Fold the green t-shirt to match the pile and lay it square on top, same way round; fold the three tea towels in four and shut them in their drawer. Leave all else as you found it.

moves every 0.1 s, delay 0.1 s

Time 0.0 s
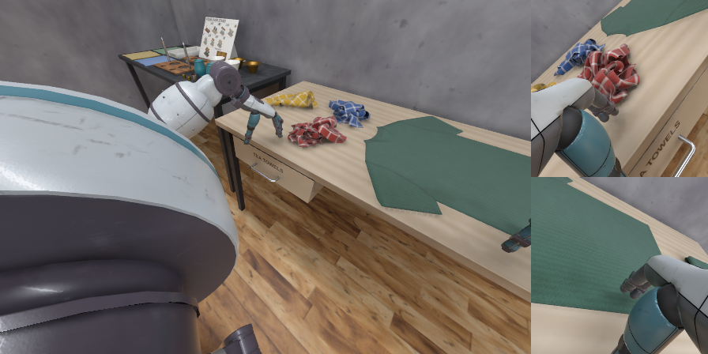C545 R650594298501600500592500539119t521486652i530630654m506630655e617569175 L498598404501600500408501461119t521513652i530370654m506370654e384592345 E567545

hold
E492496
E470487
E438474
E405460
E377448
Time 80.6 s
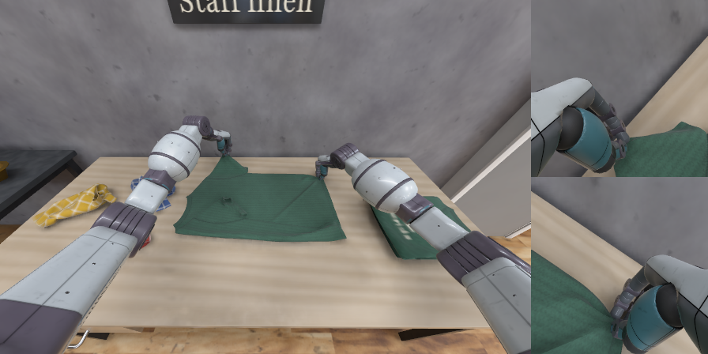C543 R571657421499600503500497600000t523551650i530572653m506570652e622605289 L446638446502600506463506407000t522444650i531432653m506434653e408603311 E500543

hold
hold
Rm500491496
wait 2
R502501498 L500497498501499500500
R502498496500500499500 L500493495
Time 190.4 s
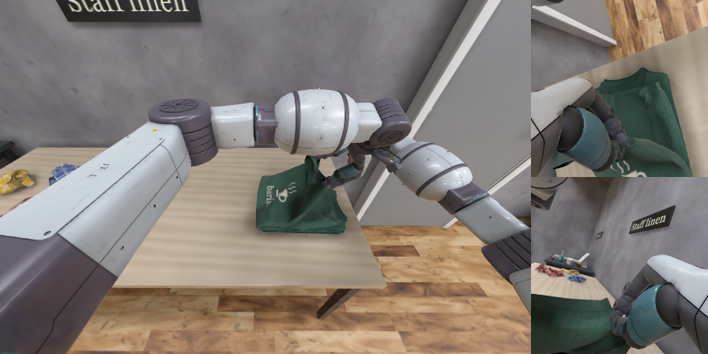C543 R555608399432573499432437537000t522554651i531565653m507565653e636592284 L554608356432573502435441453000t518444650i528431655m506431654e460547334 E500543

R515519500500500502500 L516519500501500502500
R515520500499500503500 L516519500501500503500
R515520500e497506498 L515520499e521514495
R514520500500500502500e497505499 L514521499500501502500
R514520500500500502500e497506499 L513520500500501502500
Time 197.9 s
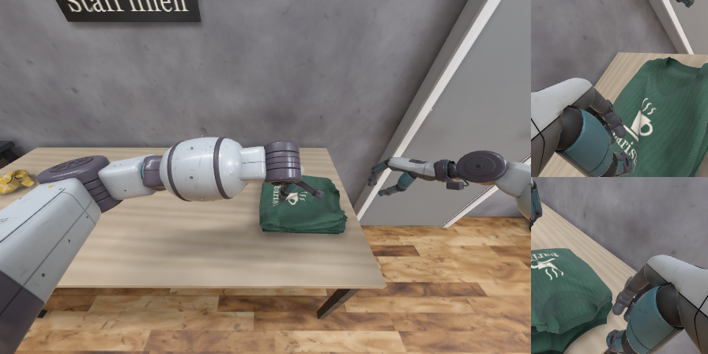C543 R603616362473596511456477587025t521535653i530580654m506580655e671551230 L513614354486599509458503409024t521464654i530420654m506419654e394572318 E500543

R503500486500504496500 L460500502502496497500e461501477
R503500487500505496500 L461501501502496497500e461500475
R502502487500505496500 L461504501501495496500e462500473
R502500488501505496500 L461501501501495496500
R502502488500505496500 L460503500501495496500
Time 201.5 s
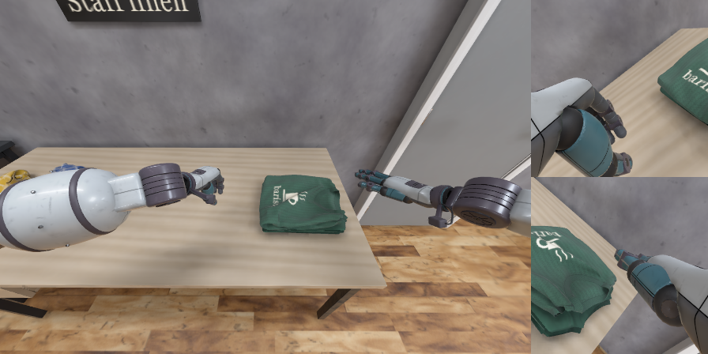C543 R592621346491597522463476590035t573628592i538678620m506689626e672542222 L455619355503599517483517403024t521464654i530420654m506419654e344568271 E500543

R464510502505489503500t499501500i500500499
R464511502505489503500
R465511502505490503500i500500501
R465511502505490503500
R465512502504490503500
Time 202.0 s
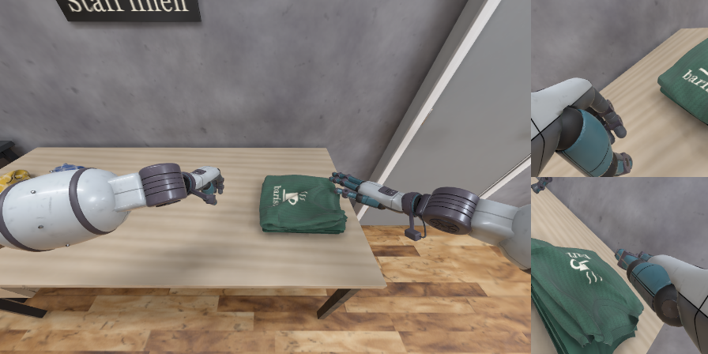C543 R573627347481594528448466578035t573628592i538678619m506689626e670556230 L455619355503599517483517403024t521464654i530420654m506419654e344568271 E500543

R464512503504491503500e493525519
R463511504503492503500i500500499e492526520
R462511504503492503500
R461513504502492503500i500500499
R460512505502493503500
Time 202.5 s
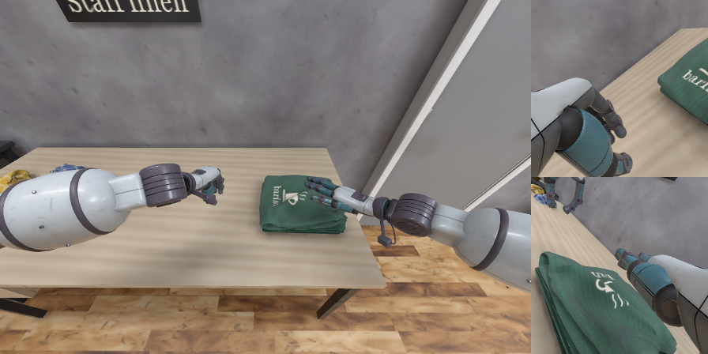C543 R552633349472591530438459566035t573628592i538677619m506689626e665571241 L455619355503599517483517403024t521464654i530420654m506419654e344568271 E500543

R461513505502493503500
R463514504503493503500
R466515504503493503500
R470517503502493503500
R474518502502493503500
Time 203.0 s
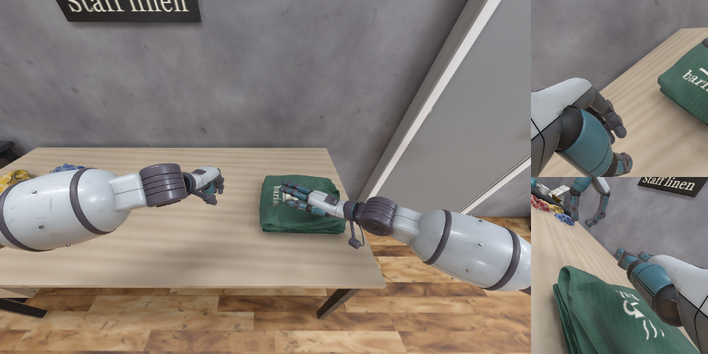C543 R532641351464588529432453556035t573628592i538677619m506689626e657585253 L455619355503599517483517403024t521464654i530420654m506419654e344568271 E500543

R480520502502494502500
R485522501
R490521500501499501500
R495518499
R497512499
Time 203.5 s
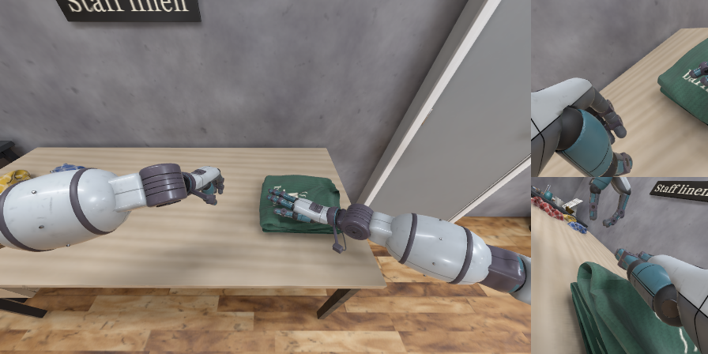C543 R523651352459587529429450550035t573628592i538677619m506689626e653591258 L455619355503599517483517403024t521464654i530420654m506419654e344568271 E500543

R499505500
hold
hold
hold
R500501500
R500503500
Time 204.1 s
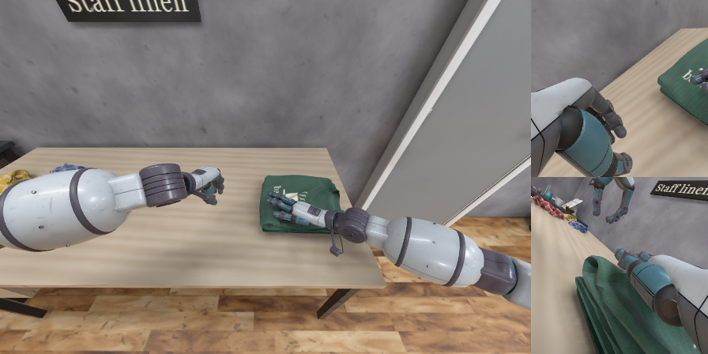C543 R522654352459586529429450550035t573628592i538677619m506689626e652592258 L455619355503599517483517403024t521464654i530420654m506419654e344568271 E500543

R500505500
R500506500
R500506500
R500506500
R500505500
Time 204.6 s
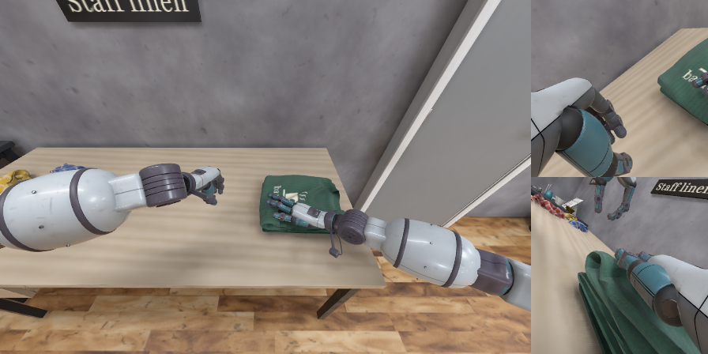C543 R522657352459586529429450550035t573628592i538677619m506689626e652593258 L455619355503599517483517403024t521464654i530420654m506419654e344568271 E500543

R500505500
R500506500
R500506500
R500505500
R499505500
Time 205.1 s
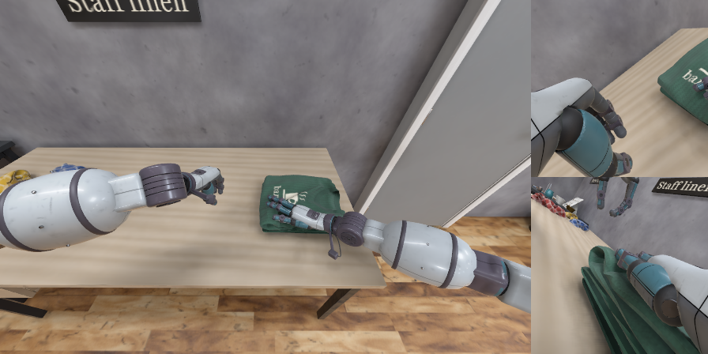C543 R522659352459586529429450550035t573628592i538677619m506689626e651593258 L455619355503599517483517403024t521464654i530420654m506419654e344568271 E500543

R499506500
R500505500
R500505500
R500505500
R500506500
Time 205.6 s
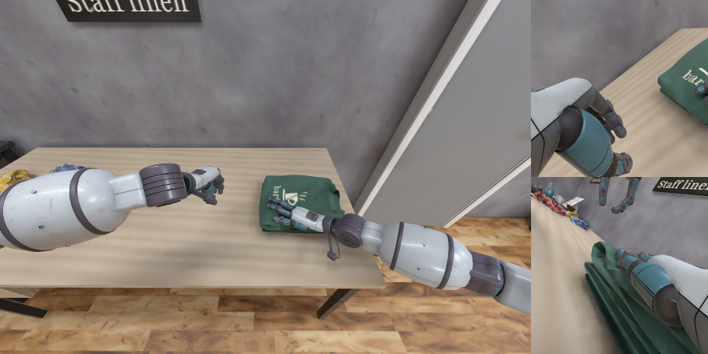C543 R522662352459586529429450550035t573628592i538677619m506689626e650595259 L455619355503599517483517403024t521464654i530420654m506419654e344568271 E500543

R501506500
R500506500
R500505500
R500506500
R500506500
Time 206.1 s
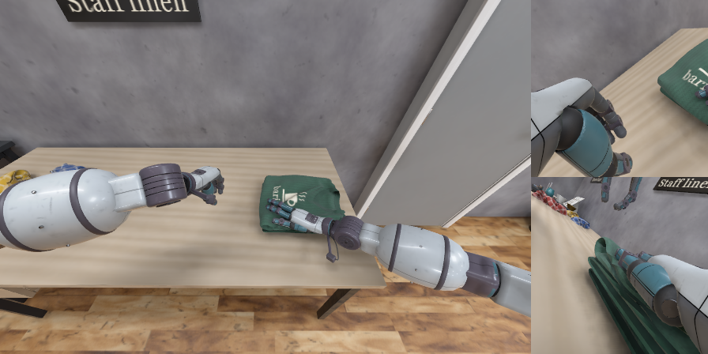C543 R522665352459586529429450550035t573628592i538677619m506689626e650595259 L455619355503599517483517403024t521464654i530420654m506419654e344568271 E500543

R500506500i500500501
R500506500
R500506500
R500507500499500499500t500499501
R500508500i500499501 L500500500
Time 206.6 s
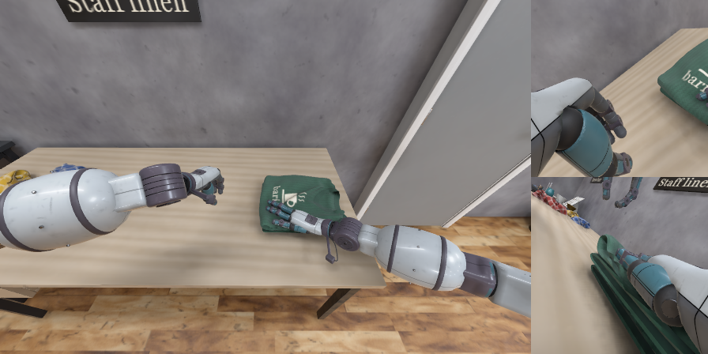C543 R522667352459586529429450550035t572629591i538678619m506690626e649595260 L455619355503599517483517403024t521464654i530420654m506419654e344568271 E500543

Rt500499501
R500500501500500500500t501499502i499498501
hold
L500500501
Rt500499501i500500501
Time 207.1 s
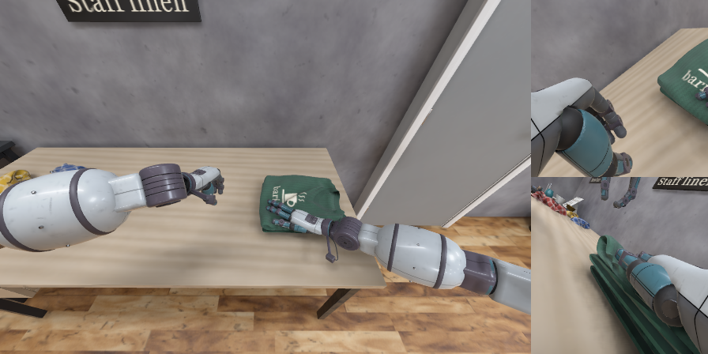C543 R522667352458586528430449550035t573628592i537677619m506690626e649594261 L455619355503599517483517403024t521464654i530420654m506419654e344568271 E500543

R501502500
Rt500499501
hold
hold
R501494500501499498500
R501485499
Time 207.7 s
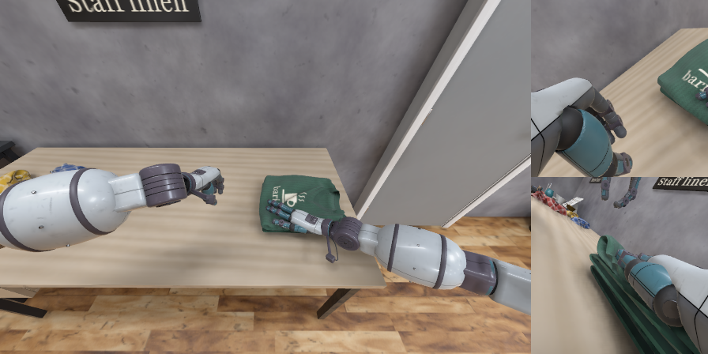C543 R522667352458586528430450550035t572628592i537677620m506690626e650594261 L455619355503599517483517403024t521464654i530420654m506419654e344568271 E500543

R501476499i501500500
R502471498500500499500t500500499i500500499
R505470498499502498500t500501499
R510472498498504497500i500501499
R519475498498505497500
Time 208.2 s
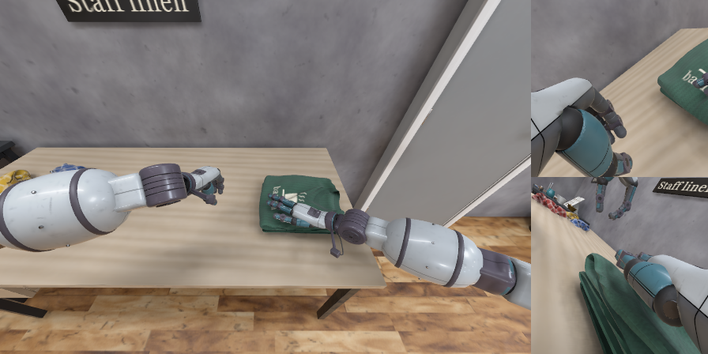C543 R524653351462588528429452551035t573628592i537677620m506690626e653591256 L455619355503599517483517403024t521464654i530420654m506419654e344568271 E500543

R527476499498506496500
R533479499497506496500
R536479499497505497500
R538481500497505497500
R537481500497506496500
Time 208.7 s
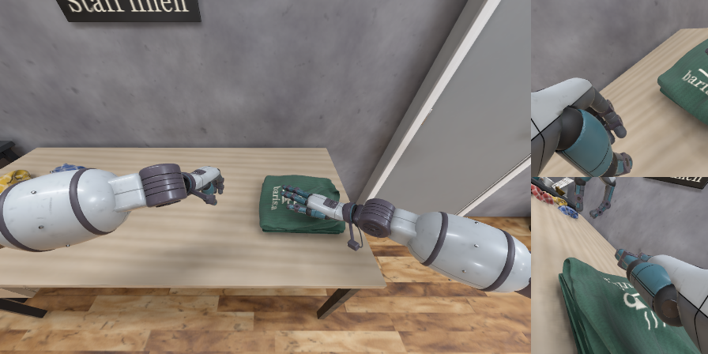C543 R541641350470591528432459561035t573628592i538678619m506690626e662578247 L455619355503599517483517403024t521464654i530420654m506419654e344568271 E500543

R536482500497508496500
R534483499496510497500
R532484499495511497500
R532483500495511497500
R533484501495512497500
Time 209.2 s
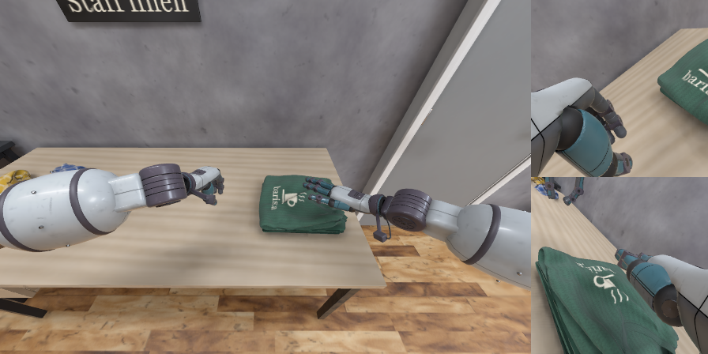C543 R560632350480595525441468574035t573628592i538678619m506690626e667566238 L455619355503599517483517403024t521464654i530420654m506419654e344568271 E500543

R534484501496512497500
R534485500496512496500
R534485501495512496500
R534486501495512497500
R534487501496511497500
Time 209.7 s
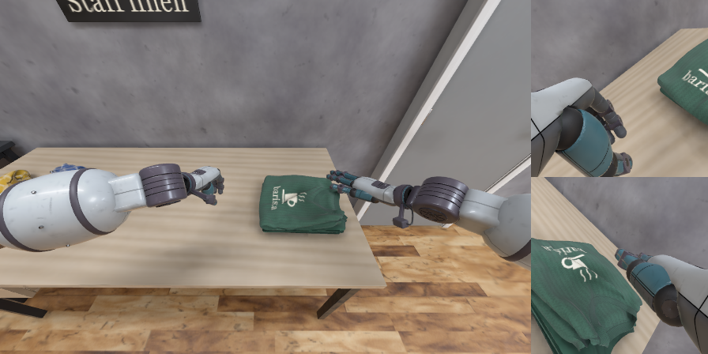C543 R579624350490598520458478588035t573628592i538678619m506690626e671554231 L455619355503599517483517403024t521464654i530420654m506419654e344568271 E500543

R532489501496510497500
R528491501496509497500
R521493501497507498500
R514496501498505498500
R508498501
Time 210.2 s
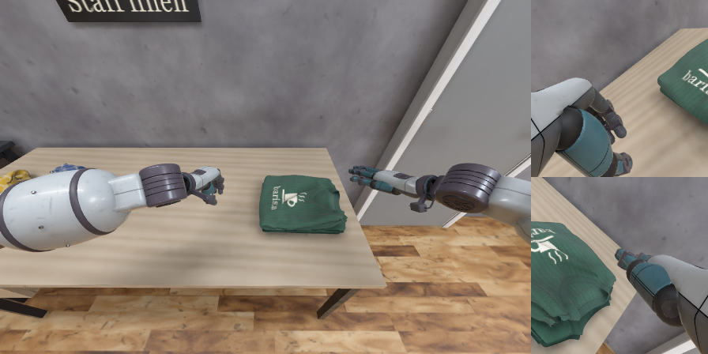C543 R594619350497599514472485595035t573628592i538678619m506690626e671548227 L455619355503599517483517403024t521464654i530420654m506419654e344568271 E500543

hold
R500500500500500500500
hold
hold
R500500500t511491505i499494507m500497503
Rt527463523i496485516m500484514
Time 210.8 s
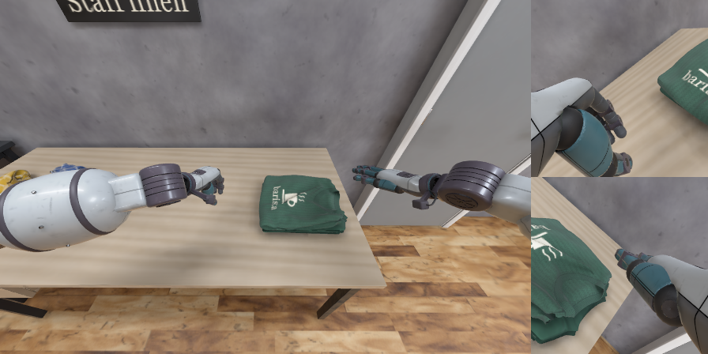C543 R595618350498599514474486595036t575626593i537676621m506689626e672547227 L455619355503599517483517403024t521464654i530420654m506419654e344568271 E500543

Rt518427545i494466527m500464523
Rt478399555i494465524m500460521
Rt431398538i496476514m500462513
Rt433431515i498484508m500475506
Rt462465499
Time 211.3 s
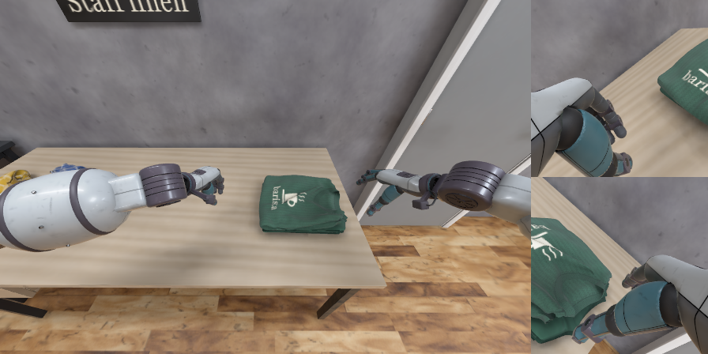C543 R595618350498599514473486595115t538500656i530636651m506635654e672547227 L455619355503599517483517403024t521464654i530420654m506419654e344568271 E500543

Rt487486496
Rt493495498
Rt494498499 B500501500
B500502500
B500504500
